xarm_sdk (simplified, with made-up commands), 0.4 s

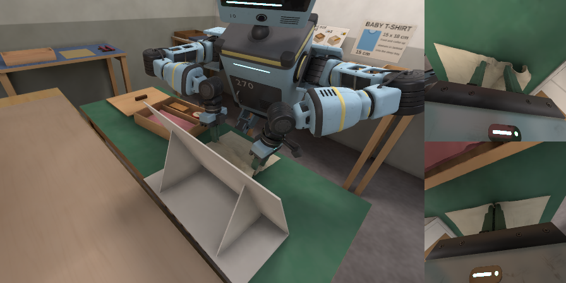R 423 6 795, 2 17 -98, -100 9 -1, 2. L 468 217 800, -4 -17 -98, 98 -19 -1, 39. Base. Camera 1010 393 1286, -67 -46 -58, -59 80 5
right.set_servo_cartesian([422.7, 5.6, 794.9, -179.6, 9.9, -95.3])
right.set_gripper_position(17)
left.set_servo_cartesian([467.6, 217.3, 800.0, -179.6, 10.1, 78.8])
left.set_gripper_position(303)
base.move(0.0, 0.0, 0.0)

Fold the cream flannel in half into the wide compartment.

right.set_servo_cartesian([422.6, 5.5, 789.9, -179.7, 9.9, -95.3])
right.set_gripper_position(14)
left.set_servo_cartesian([468.2, 217.5, 790.3, -179.6, 10.1, 78.8])
base.move(0.0, 0.1, 0.0)
